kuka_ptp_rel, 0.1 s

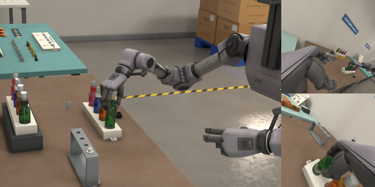R joints 13 49 116 58 -71 3, 534 -387 114, 16 11 -98, 92 34 19, 34, tips 15 22 124, 23 71 125, 5 70 125, -12 43 56, -28 40 51. L joints 25 42 115 100 -71 44, 501 203 251, -26 -90 -34, -96 28 0, 63, tips 15 -8 124, 24 -85 125, 5 -85 125, -11 -41 66, -27 -38 59. Torso joints 388. Base. Camera 1327 1052 787, -51 -79 -35, -85 52 5

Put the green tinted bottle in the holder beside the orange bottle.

R: PTP_REL {A1 -0.63, A2 0.72, A3 0.22, A4 0.35, A5 0.72, A6 0.25}
R: GRIP(19.2)
L: PTP_REL {A1 -0.05, A2 0.00, A3 0.06, A4 -0.02, A5 0.04, A6 0.03}
L: GRIP(63.0)
